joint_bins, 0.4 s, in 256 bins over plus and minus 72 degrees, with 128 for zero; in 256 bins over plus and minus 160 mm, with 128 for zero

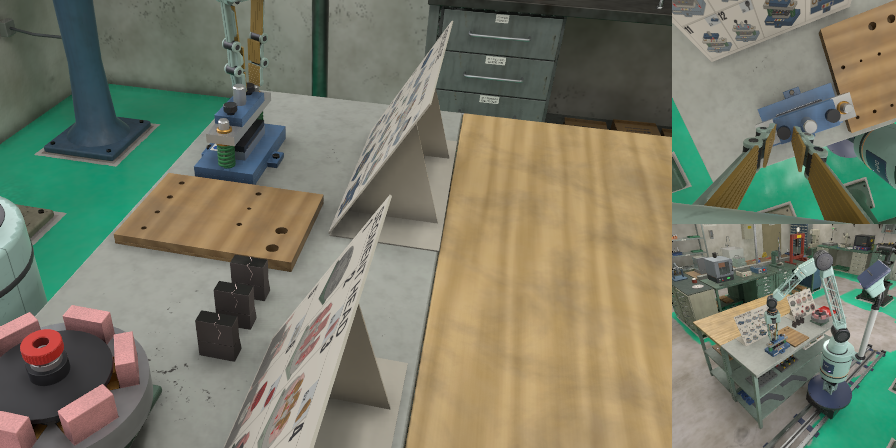R joints 42 17 119 0 45 76, 474 -395 1011, 0 0 -100, -89 46 0, 33. Torso joints 15. Base. Camera -727 -860 1515, 81 18 -56, 24 -97 2

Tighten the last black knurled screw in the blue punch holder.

128 128 128 128 128 64 48 128 128 128 128
